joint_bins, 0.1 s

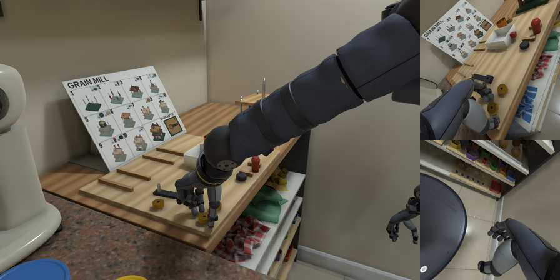R joints -23 12 -7 49 27 -10 -13, 96 -290 488, -37 0 -93, 93 0 -37, 60, tips 15 9 125, 21 84 126, 4 85 125, -12 85 122, -28 87 109. L joints 83 115 -119 94 133 -28 -65, 273 610 930, 0 0 -100, -98 18 0, 39, tips 15 -19 124, 24 -74 125, 6 -74 125, -10 -40 66, -21 -39 59. Torso joints 802. Camera -155 956 1308, 71 -61 -35, -65 -76 -1

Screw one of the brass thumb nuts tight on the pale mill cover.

128 128 128 128 128 128 128 160 128 128 128 128 128 128 128 128 128 128 128 128 128 128 128 128 128 128 128 128 128 128 93 128 125 128 128 131 128 128 132 127 128 128 128 128 128 128 128
